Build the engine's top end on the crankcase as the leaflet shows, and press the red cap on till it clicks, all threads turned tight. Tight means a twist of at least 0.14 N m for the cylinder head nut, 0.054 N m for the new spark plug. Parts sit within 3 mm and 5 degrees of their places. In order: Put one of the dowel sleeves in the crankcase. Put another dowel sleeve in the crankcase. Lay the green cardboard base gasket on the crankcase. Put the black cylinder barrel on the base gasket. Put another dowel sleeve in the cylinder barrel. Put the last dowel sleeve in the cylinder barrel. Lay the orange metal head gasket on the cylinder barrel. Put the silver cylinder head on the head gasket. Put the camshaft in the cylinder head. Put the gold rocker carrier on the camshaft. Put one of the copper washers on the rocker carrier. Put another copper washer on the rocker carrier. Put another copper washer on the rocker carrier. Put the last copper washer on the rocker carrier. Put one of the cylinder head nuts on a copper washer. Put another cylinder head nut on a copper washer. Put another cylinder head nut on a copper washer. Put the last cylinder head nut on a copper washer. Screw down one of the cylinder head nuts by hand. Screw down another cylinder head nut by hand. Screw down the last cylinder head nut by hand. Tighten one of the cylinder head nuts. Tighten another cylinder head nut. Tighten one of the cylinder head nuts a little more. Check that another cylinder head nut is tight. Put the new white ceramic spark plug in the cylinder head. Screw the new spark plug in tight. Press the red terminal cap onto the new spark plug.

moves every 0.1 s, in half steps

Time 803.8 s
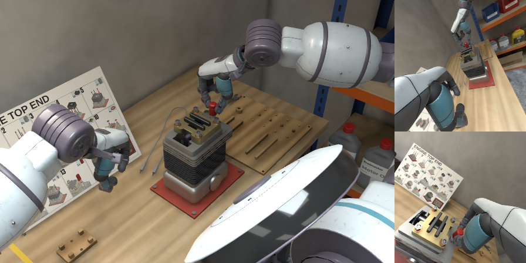C540 R509683492498600502424497565004t524541652i524575654m509556578e643647461 L452686429500600499474499404012t524465634i526419636m509446593e381658313

R498522502t501529489i506470487
R498522500
hold
hold
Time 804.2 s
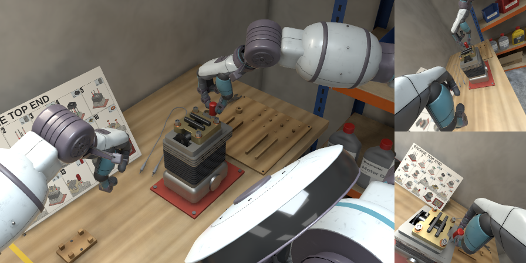C540 R509683492498600502424497565004t523541652i524575654m509556578e643647461 L452686429500600499474499404012t524465634i526419636m509446593e381658313

R500518502500504498500
R500512502500508498500
R498506502498512498500
R498502502498512500500
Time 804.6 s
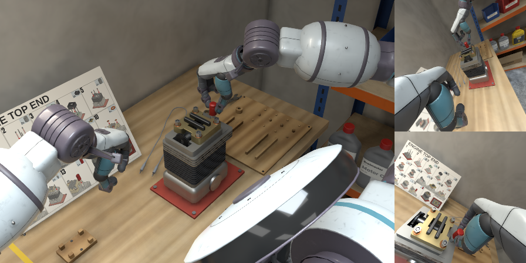C540 R509682492499600501429498570005t522540652i524574654m509556578e642645461 L451686429500600499474499404012t524465634i526419636m509446593e381658313

R500502502
hold
hold
R500500500500504498500
R500498500500508498500
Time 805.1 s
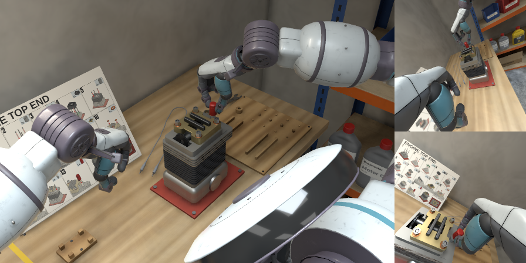C540 R509682492498600501431498572004t521541652i524574654m509556578e642644461 L451686429500600499474499404012t524465634i526419636m509446593e381658313

hold
R500498502
hold
hold
R500500500
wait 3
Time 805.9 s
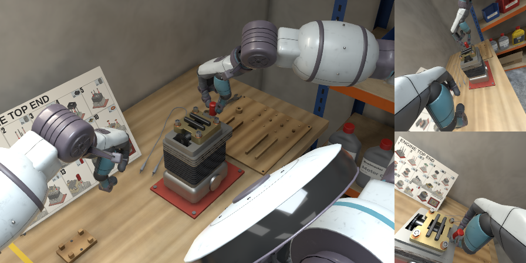C540 R509682492499600501432499574005t521540652i525575655m509556578e642643461 L451686430500600499474499404012t524465634i526419636m509446593e381658313

Rt505525491i505475490
Rt502511497i502489497
Rt500499500i499500500
Ri499500500
Ri499500500
Rt500500499i500500499
Rt500499499i499502499
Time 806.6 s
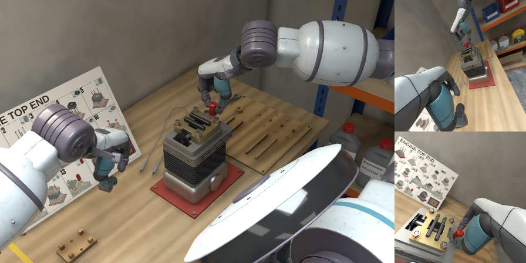C540 R509682492499600501432499574008t521538652i524577655m509556578e642643461 L451686430500600499474499404012t524465634i526419636m509446593e381658313

Rt500494500i499506499m500500502
Rt501491501i499510500m500499506
Rt501494501i499507500m500496507
Rm500498509
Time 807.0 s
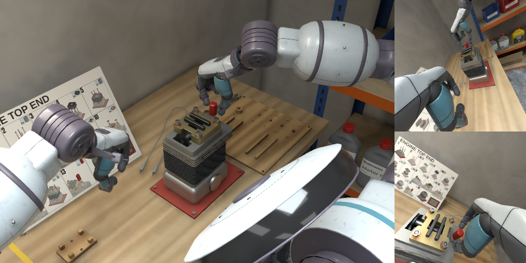C540 R509682492499600501432499574019t522530653i523585654m509553585e642643461 L451686430500600499474499404012t524465634i526419636m509446593e381658313

Rm500500508
Rm500500504
Rm500500503
Rm500501502
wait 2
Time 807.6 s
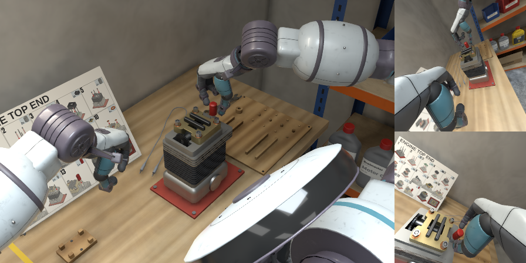C540 R509682492499600501432499574019t522530653i522586654m509554592e642643461 L451686430500600499474499404012t524465634i526419636m509446593e381658313

R500486500t500498500i500503500
R502470502m500500501
R509454505t500498500
R520446511
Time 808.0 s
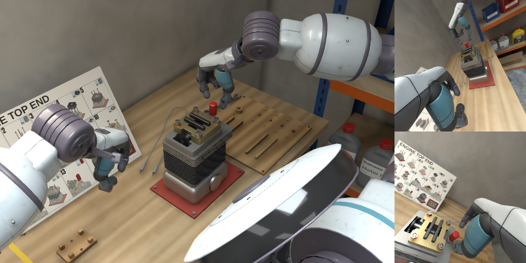C540 R510676493499600501432499574023t521528653i523589654m509554593e642642460 L451686429500600499474499404012t524465634i526419636m509446593e381658313

R543444529
R566446544
R580448552
R579450550
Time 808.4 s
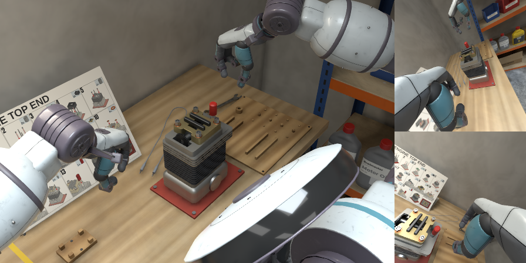C540 R523664502498600501432498574023t521528653i523589654m509554593e647648458 L452686430500600499474499404012t524465634i526419636m509446593e381658313

R563458540
R545470529
R523484516
hold
